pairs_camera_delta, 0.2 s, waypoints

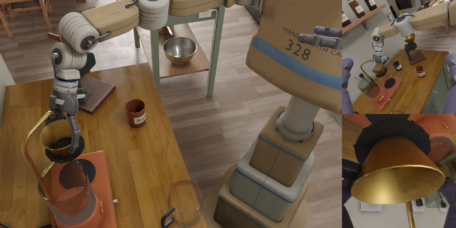R -302 74 844, -20 93 32, 79 34 -51, 85, tips 0 -53 146, 0 48 147. L 273 -151 587, -83 -31 46, 55 -31 78, 126, tips 0 75 146, 0 -74 147. Camera 897, 0 -67 -75

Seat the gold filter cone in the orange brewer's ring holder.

R: position x=+0 y=+0 z=+1 grip=+26 thumb thumb_x=+0 thumb_y=-16 thumb_z=+0 index index_x=+0 index_y=+19 index_z=+0 | L: position x=+0 y=+0 z=+0 rotation rx=+0.0 ry=-0.1 rz=+0.0
